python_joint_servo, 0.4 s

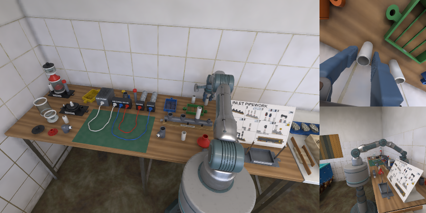R joints 21 70 56 4 42 -19, 760 -266 55, 21 -2 -98, 9 100 0, 39. Torso joints 314. Base. Camera -300 350 1031, 72 -15 -68, -19 -98 1
arm.servo_j([0.366, 1.227, 0.970, 0.078, 0.740, -0.329])
arm.gripper.move(0.039)
torso.move(0.314)
base.move(0.000, 0.000, 0.000)

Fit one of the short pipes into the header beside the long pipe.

arm.servo_j([0.369, 1.236, 0.961, 0.079, 0.739, -0.332])
